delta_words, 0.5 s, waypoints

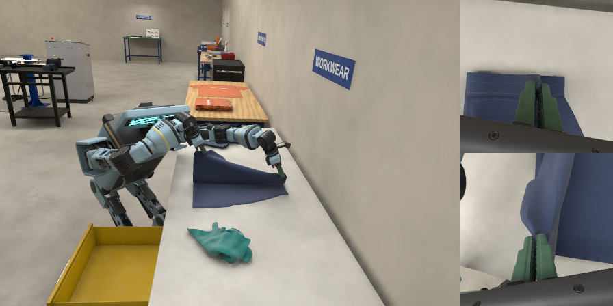R -96 605 1437, 36 83 42, 35 29 -89, 4. L 304 725 1459, 47 88 -4, -9 0 -100, 6. Base. Camera 1614, 2 39 92, 100 -5 0

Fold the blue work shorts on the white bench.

R right 1 down 8 near 15 cw 2 close 4 L down 1 near 2 tipaway 0 open 1
